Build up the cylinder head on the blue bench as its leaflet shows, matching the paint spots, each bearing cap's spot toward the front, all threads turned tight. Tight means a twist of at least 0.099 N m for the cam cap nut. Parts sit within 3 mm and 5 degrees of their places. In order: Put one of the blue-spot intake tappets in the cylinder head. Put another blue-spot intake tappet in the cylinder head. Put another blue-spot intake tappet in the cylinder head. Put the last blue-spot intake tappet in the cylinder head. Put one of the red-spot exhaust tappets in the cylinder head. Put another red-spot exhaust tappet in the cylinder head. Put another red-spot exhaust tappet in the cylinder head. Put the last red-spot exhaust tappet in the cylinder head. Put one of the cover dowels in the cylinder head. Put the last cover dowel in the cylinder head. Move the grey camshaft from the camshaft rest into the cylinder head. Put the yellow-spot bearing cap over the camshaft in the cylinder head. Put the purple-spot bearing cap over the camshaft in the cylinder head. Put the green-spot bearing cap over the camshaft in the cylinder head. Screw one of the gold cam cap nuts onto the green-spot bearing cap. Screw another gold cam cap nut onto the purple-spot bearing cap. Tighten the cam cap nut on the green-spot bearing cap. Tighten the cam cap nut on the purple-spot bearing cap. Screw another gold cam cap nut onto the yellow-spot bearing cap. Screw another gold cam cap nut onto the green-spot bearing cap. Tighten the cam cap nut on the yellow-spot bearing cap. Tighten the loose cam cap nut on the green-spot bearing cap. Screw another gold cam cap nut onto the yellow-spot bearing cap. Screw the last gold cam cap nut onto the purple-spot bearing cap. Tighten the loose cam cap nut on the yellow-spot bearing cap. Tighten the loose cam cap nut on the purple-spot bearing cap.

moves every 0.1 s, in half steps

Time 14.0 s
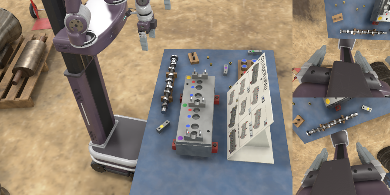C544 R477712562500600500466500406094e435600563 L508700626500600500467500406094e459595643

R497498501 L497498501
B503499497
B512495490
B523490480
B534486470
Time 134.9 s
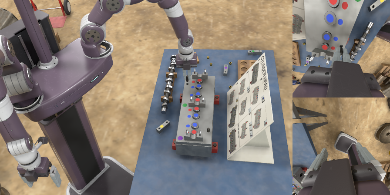C544 R379741403500600500400500507094e374616419 L520758545500600500400500505011e490636543

L498508499
L498510499
L498510499
L497508501
L497508501
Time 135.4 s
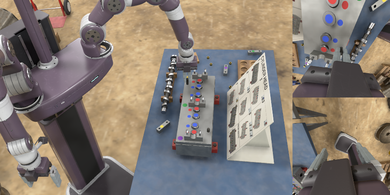C544 R379741403500600500400500507094e374616419 L520761545500600500400500505011e491639543

L497508501
L497510501
L497510501
L498510499
L498508499
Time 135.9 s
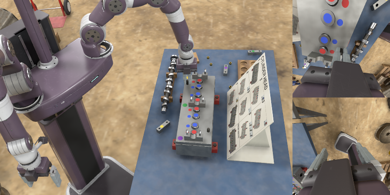C544 R379741403500600500400500507094e374616419 L520763545500600500400500505011e492641543

L497508501
L497508501
L498506499
hold
hold
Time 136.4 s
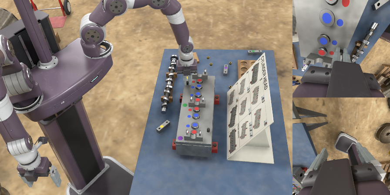C544 R379741403500600500400500507094e374616419 L520766545500600500400500505011e493643543

hold
L500498500
hold
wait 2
L497498501
hold
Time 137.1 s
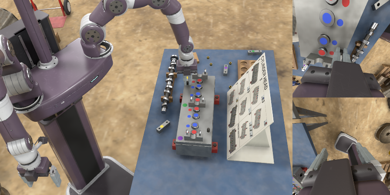C544 R379741403500600500400500507094e374616419 L520766545500600500400500505011e493643543

hold
hold
L497498501500500500513
hold
hold
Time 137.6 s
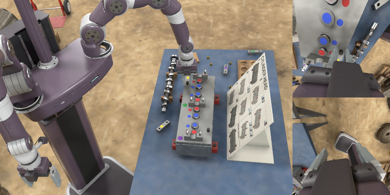C544 R379741403500600500400500507094e374616419 L520766545500600500400500505024e493643543

hold
L497494501
L497476501
L496454503500500500537
L488446514501500503500
L478454529501502507500
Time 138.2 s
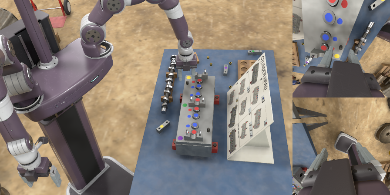C544 R379741403500600500400500507094e374616419 L519757547499600500400499505060e490636544

L465480549500506509500
L455510567501508512500
L449536575502510513500
L447552578502510513500
L449562575502510513500
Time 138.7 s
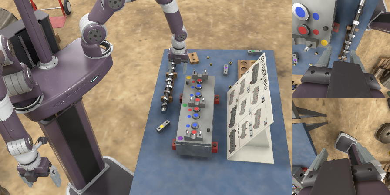C544 R379741403500600500400500507094e374616419 L509760562491600501401491512061e489639557

L453568568502510513500
L460566558503508511500
L467558548503504506500
L476546533503502504500
L485532519
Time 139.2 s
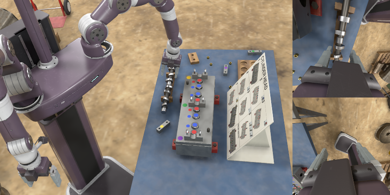C544 R379741403500600500400500507094e374616419 L497778578481598502404481518061e489655568

L494514508504500502500
L497502501
hold
hold
hold
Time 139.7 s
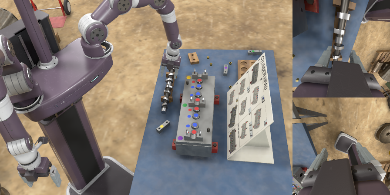C544 R379741403500600500400500507094e374616419 L497780579480598504404479518061e490657569

L497512501499500497500
L498526499
L498532499501500498500
L498530499
L498530499
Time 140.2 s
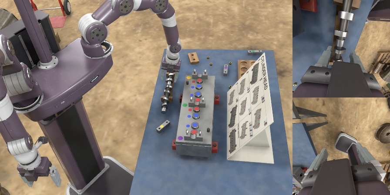C544 R379741403500600500400500507094e374616419 L497787579481598504404480518061e490663569

L500528500
L499520502
L497512501
hold
L498500499
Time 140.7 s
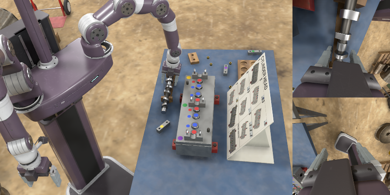C544 R379741403500600500400500507094e374616419 L497793579481598504404481518061e491668569

hold
L498498499500500500463
hold
hold
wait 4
L499494502
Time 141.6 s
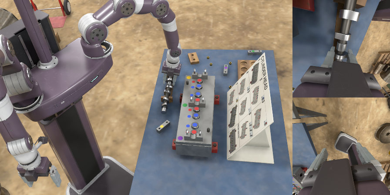C544 R379741403500600500400500507094e374616419 L497792579481598504404480518041e491668569

L499488502
L500484500
L500478500
L498468499
L496460498
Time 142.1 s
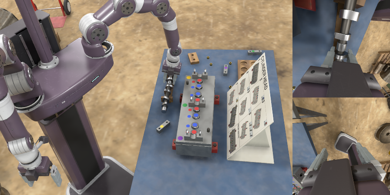C544 R379741403500600500400500507094e374616419 L497790579481598504404481518041e490666569

L496442498
L498432499
L499428502
L497428501
L497424501
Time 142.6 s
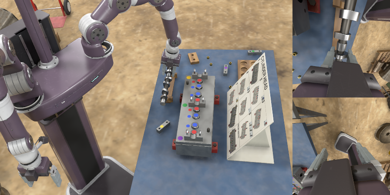C544 R379741403500600500400500507094e374616419 L497775579481598504404481518041e488651568

L496422500
L496422498
L498422499
L497422501
L497426501
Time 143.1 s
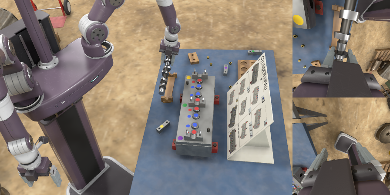C544 R379741403500600500400500507094e374616419 L497757579481598504404481518041e483635566

L497434501
L498444499
L498456499
L498466499
L497476501
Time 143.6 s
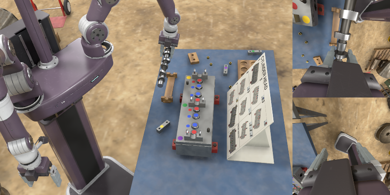C544 R379741403500600500400500507094e374616419 L497746579481598504404481518041e479626564

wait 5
L496486498
hold
L496486498
hold
hold
hold
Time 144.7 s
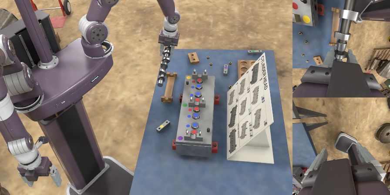C544 R379741403500600500400500507094e374616419 L497745579481598504404481518041e479626564

B501507500
B503520500
B506533500
B508543500
B509551500
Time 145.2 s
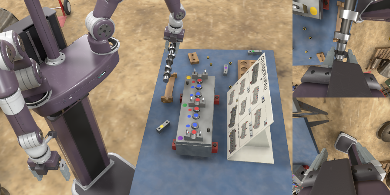C544 R389742411501600500400501507094e385616428 L506744587481598504403481518041e489626572

B509556500
B509557500
B509553500
B508546500
L492484494 B506537500
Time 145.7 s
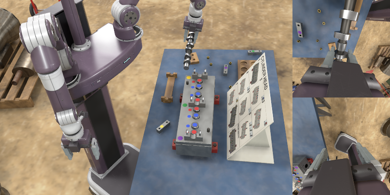C544 R413741430500600499400500507094e408616446 L531745607481598504404480518041e512626591

B504526500
B502512500
hold
hold
L495474497
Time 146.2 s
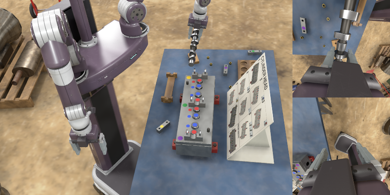C544 R417741434500600500400500507094e413616450 L535745610481598504404481518041e517625595

L502466501
L504462500
L500462496
L494468481
L492474468
